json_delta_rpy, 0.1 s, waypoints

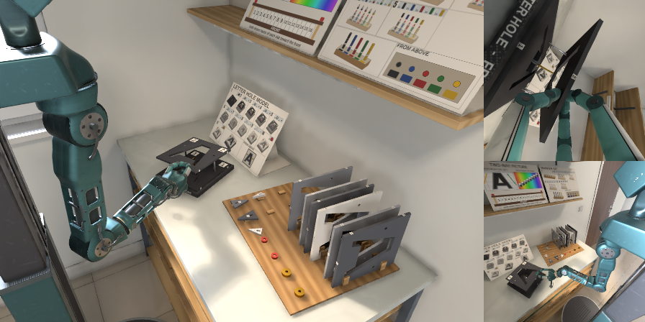R 413 282 956, 63 78 1, -3 1 100, 1, tips 0 -15 152, 6 3 152, -5 3 150. Base. Camera 55 -792 1713, 42 72 -55, 87 -50 1

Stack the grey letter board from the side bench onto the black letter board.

{"arm": {"position": {"x": -0.5, "y": 0.0, "z": -6.3}, "rotation": {"roll": 0.1, "pitch": -0.1, "yaw": 0.0}, "grip": 0.24, "thumb": {"thumb_x": -1.0, "thumb_y": 36.0, "thumb_z": -26.8}, "index": {"index_x": -20.0, "index_y": -20.0, "index_z": -18.0}, "middle": {"middle_x": 32.9, "middle_y": -26.0, "middle_z": -43.9}}, "base": {"forward": 0.1, "left": 0.0, "turn_left": 0.0}}
